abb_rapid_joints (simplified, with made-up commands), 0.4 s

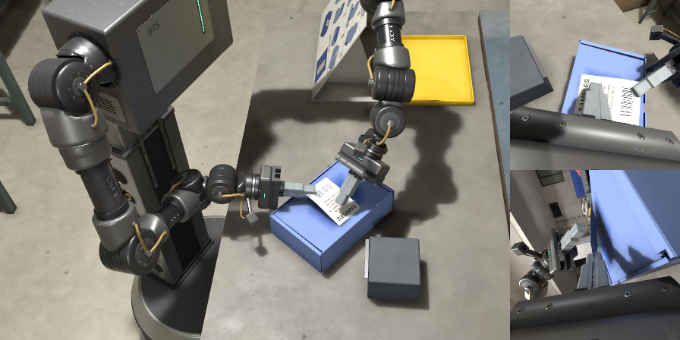R joints 20 18 -98 104 65 -21 -77, 419 24 103, 87 48 -14, -12 -7 -99, 0. L joints 78 24 -109 86 -31 21 -129, 502 27 119, -18 -68 -71, -97 25 0, 0. Torso joints 834. Base. Camera 933 -772 1259, -43 51 -75, 83 55 -11
T_ROB_R: MoveAbsJ [19.6,17.5,-97.9,103.8,64.8,-21.5,-77.3], v10, fine, tool0;
T_ROB_R: g_MoveTo 0.2;
T_ROB_L: MoveAbsJ [77.6,24.5,-109.3,86.4,-31.3,20.5,-129.3], v10, fine, tool0;
T_ROB_L: g_MoveTo 0.0;
Set_torso [834.3];
Set_base [0.0,0.0,0.0];

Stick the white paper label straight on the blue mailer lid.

T_ROB_R: MoveAbsJ [18.6,17.2,-98.0,101.2,64.3,-19.7,-75.5], v40, fine, tool0;
T_ROB_R: g_MoveTo 13.2;
T_ROB_L: MoveAbsJ [74.5,22.1,-110.5,80.5,-29.7,21.9,-132.2], v80, fine, tool0;
